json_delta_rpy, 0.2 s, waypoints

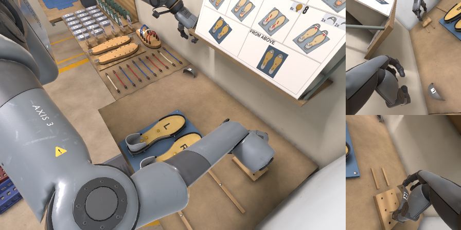R 540 -457 936, 15 -17 -97, 81 59 3, 43, tips 17 6 124, 27 86 125, 6 45 63, -14 42 57. L 653 78 1057, 21 5 -98, -37 93 -3, 12, tips 17 -26 107, 26 -66 109, 6 -44 75, -13 -40 66. Base. Camera 199 -577 1529, 27 54 -79, 86 -51 -6

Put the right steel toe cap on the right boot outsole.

{"right": {"position": {"x": -7.7, "y": 27.8, "z": 6.3}, "rotation": {"roll": 0.6, "pitch": 0.0, "yaw": 9.3}, "grip": 0.29, "thumb": {"thumb_x": 2.1, "thumb_y": 19.2, "thumb_z": -1.1}, "index": {"index_x": -1.4, "index_y": -18.6, "index_z": -1.5}, "middle": {"middle_x": 0.0, "middle_y": 0.0, "middle_z": -0.1}, "ring": {"ring_x": 0.1, "ring_y": 0.0, "ring_z": -0.1}}, "left": {"position": {"x": 0.1, "y": 0.0, "z": 0.0}, "thumb": {"thumb_x": -0.1, "thumb_y": -0.2, "thumb_z": 0.0}, "index": {"index_x": 0.2, "index_y": -0.3, "index_z": -0.1}, "middle": {"middle_x": 0.0, "middle_y": 0.0, "middle_z": 0.1}, "ring": {"ring_x": -0.1, "ring_y": 0.0, "ring_z": 0.1}}}
